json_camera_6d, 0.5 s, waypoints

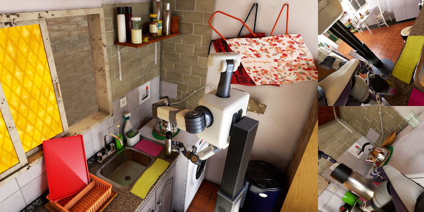R 117 330 1793, -98 -13 15, 20 -46 87, 82, tips 15 -1 124, 21 95 126, 4 95 125, -13 96 122, -27 93 108. L 81 179 1725, -2 89 46, -49 -41 77, 82, tips 15 2 124, 21 -95 126, 4 -96 126, -12 -96 122, -28 -96 107. Base. Camera 1211, 1 -89 -46
{"right": {"position": [0.117, 0.330, 1.793], "rotation": [0.039, -0.881, -0.472, 0.196, -0.456, 0.868], "gripper": 0.082, "thumb": [0.015, -0.001, 0.124], "index": [0.021, 0.095, 0.126], "middle": [0.004, 0.095, 0.125], "ring": [-0.013, 0.096, 0.122], "little": [-0.027, 0.093, 0.108]}, "left": {"position": [0.081, 0.179, 1.725], "rotation": [-0.873, 0.211, -0.440, -0.487, -0.413, 0.769], "gripper": 0.082, "thumb": [0.015, 0.002, 0.124], "index": [0.021, -0.095, 0.126], "middle": [0.004, -0.096, 0.126], "ring": [-0.012, -0.096, 0.122], "little": [-0.028, -0.096, 0.107]}, "base": [0.000, 0.000, 0.000]}

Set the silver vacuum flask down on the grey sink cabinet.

{"right": {"position": [0.173, 0.320, 1.734], "rotation": [0.036, -0.881, -0.472, 0.196, -0.457, 0.868], "gripper": 0.081, "thumb": [0.015, -0.002, 0.124], "index": [0.021, 0.094, 0.126], "middle": [0.004, 0.095, 0.125], "ring": [-0.013, 0.096, 0.121], "little": [-0.028, 0.097, 0.106]}, "left": {"position": [0.082, 0.129, 1.699], "rotation": [-0.871, 0.217, -0.440, -0.491, -0.411, 0.768], "gripper": 0.082, "thumb": [0.015, 0.002, 0.124], "index": [0.020, -0.096, 0.126], "middle": [0.004, -0.097, 0.125], "ring": [-0.012, -0.096, 0.122], "little": [-0.028, -0.096, 0.106]}, "base": [0.000, 0.000, 0.000]}
